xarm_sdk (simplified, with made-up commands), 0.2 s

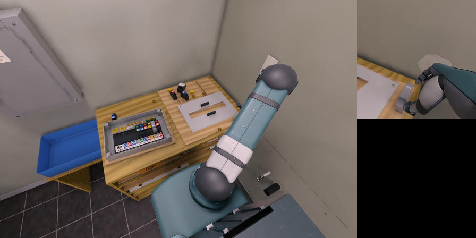R 362 -503 95, 45 -2 -89, -5 -100 -1, 36, tips 15 11 124, 15 82 125, 6 44 74. Base. Head -24 54. Camera 6 142 870, 54 -24 -81, -41 -91 0
arm.set_servo_cartesian([361.8, -502.6, 95.4, -179.7, -26.6, -3.2])
arm.set_gripper_position(322)
arm.move_thumb(15.4, 11.2, 124.2)
arm.move_index(15.5, 81.6, 125.4)
arm.move_middle(6.3, 43.5, 74.2)
base.move(0.0, 0.0, 0.0)
head.move(-24.4, 53.9)

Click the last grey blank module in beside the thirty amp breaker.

arm.set_servo_cartesian([357.8, -510.1, 90.6, -179.8, -26.9, -4.0])
arm.set_gripper_position(321)
arm.move_thumb(15.5, 11.0, 124.2)
arm.move_index(15.5, 81.8, 125.5)
arm.move_middle(6.0, 43.5, 74.1)
base.move(-0.1, 0.0, 0.0)
head.move(-24.3, 53.9)
